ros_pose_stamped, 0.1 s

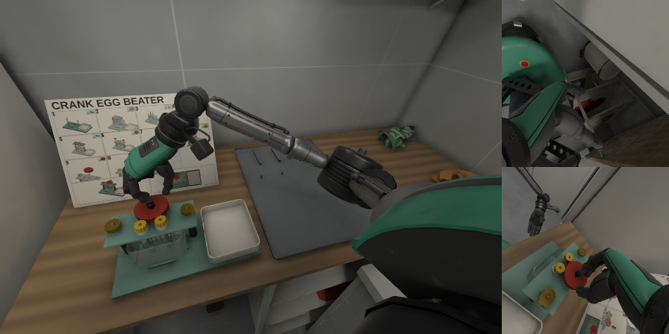R 466 -55 1014, 11 2 -99, 8 100 2, 23, tips 15 27 125, 23 63 125, 6 67 126, -10 41 66, -22 39 60. L 274 231 693, 37 -91 18, -12 15 98, 96, tips 15 12 123, 21 -106 124, 4 -106 125, -13 -107 122, -28 -104 102. Base. Head -34 36. Camera 105 -48 1352, 62 -45 -64, -56 -83 4
right_pose: {position: {x: 0.4656, y: -0.0549, z: 1.0136}, orientation: {x: 0.042, y: 0.998, z: 0.010, w: 0.055}}
right_gripper: {position: 0.0229}
right_thumb: {thumb_x: 0.0147, thumb_y: 0.0268, thumb_z: 0.1247}
right_index: {index_x: 0.0230, index_y: 0.0626, index_z: 0.1248}
right_middle: {middle_x: 0.0063, middle_y: 0.0666, middle_z: 0.1256}
right_ring: {ring_x: -0.0098, ring_y: 0.0405, ring_z: 0.0657}
right_little: {little_x: -0.0216, little_y: 0.0387, little_z: 0.0599}
left_pose: {position: {x: 0.2736, y: 0.2309, z: 0.6935}, orientation: {x: 0.630, y: 0.105, z: 0.168, w: 0.751}}
left_gripper: {position: 0.0960}
left_thumb: {thumb_x: 0.0151, thumb_y: 0.0120, thumb_z: 0.1231}
left_index: {index_x: 0.0211, index_y: -0.1057, index_z: 0.1242}
left_middle: {middle_x: 0.0040, middle_y: -0.1062, middle_z: 0.1253}
left_ring: {ring_x: -0.0125, ring_y: -0.1069, ring_z: 0.1215}
left_little: {little_x: -0.0281, little_y: -0.1044, little_z: 0.1022}
base: {forward: 0.0000, left: 0.0000, turn_left: 0.000}
head: {pan: -0.592, tilt: 0.629}

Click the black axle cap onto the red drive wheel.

right_pose: {position: {x: 0.4689, y: -0.0720, z: 1.0172}, orientation: {x: 0.054, y: 0.997, z: -0.004, w: 0.052}}
right_gripper: {position: 0.0379}
right_thumb: {thumb_x: 0.0147, thumb_y: 0.0218, thumb_z: 0.1247}
right_index: {index_x: 0.0260, index_y: 0.0826, index_z: 0.1278}
right_middle: {middle_x: 0.0063, middle_y: 0.0716, middle_z: 0.1256}
right_little: {little_x: -0.0213, little_y: 0.0386, little_z: 0.0600}
left_pose: {position: {x: 0.2753, y: 0.2307, z: 0.6935}, orientation: {x: 0.630, y: 0.106, z: 0.167, w: 0.751}}
base: {forward: 0.0000, left: -0.0001, turn_left: 0.000}
